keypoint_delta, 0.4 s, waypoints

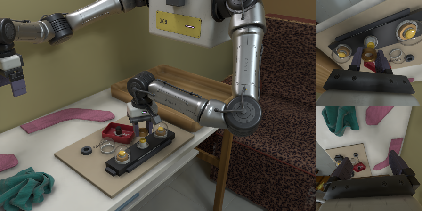R -452 400 844, 0 100 0, -76 0 65, 94. L -49 579 876, 0 100 0, -95 0 -31, 35. Base. Camera 683, 0 48 88, 100 -1 0

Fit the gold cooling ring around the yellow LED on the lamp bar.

R500500499 L500500492505500501495500499 B500500500
